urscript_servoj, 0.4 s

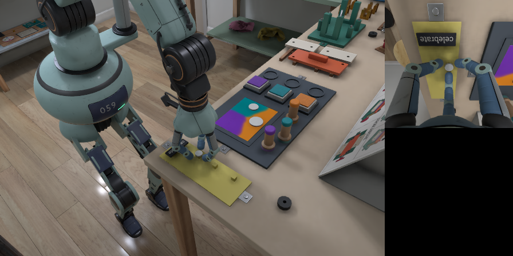R joints 1 28 104 0 39 -63, 467 -7 15, 0 0 -100, 47 88 0, 27, tips 0 -22 147, 19 11 146, -18 10 146. Torso joints 206. Base. Camera 822 -320 541, -55 47 -69, 70 70 -9
servoj([0.0156, 0.4810, 1.8097, 0.0061, 0.6726, -1.1029])
rq_move(207)
set_thumb([0.000, -0.022, 0.147])
set_index([0.019, 0.011, 0.146])
set_middle([-0.018, 0.010, 0.146])
set_torso([0.206])
set_base([0.000, 0.000, 0.0000])

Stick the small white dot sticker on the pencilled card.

servoj([0.0155, 0.4827, 1.8105, 0.0057, 0.6690, -1.1023])
rq_move(223)
set_thumb([0.000, -0.017, 0.147])
set_index([0.015, 0.009, 0.146])
set_middle([-0.014, 0.008, 0.146])
